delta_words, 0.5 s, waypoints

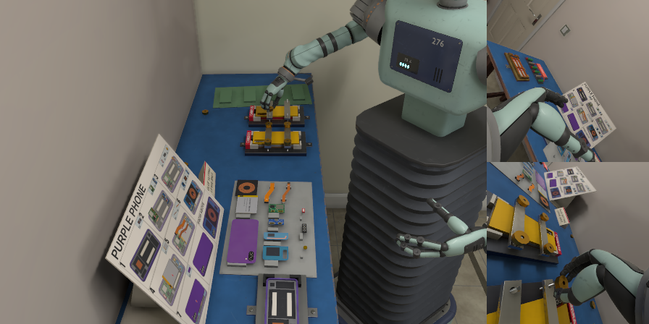R 59 792 1414, -23 97 4, -76 -16 -63, 20, tips 12 21 104, 20 54 105, 5 54 105. L 291 580 588, -69 -6 72, 71 -29 65, 81, tips 13 10 103, 18 -89 104, 3 -89 105. Base. Camera 1688, -3 59 81, 100 5 0

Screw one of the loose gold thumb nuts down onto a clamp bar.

R left 1 down 9 near 3 ccw 1 close 15t501507499i499496499m500497499 L right 0 B500500500
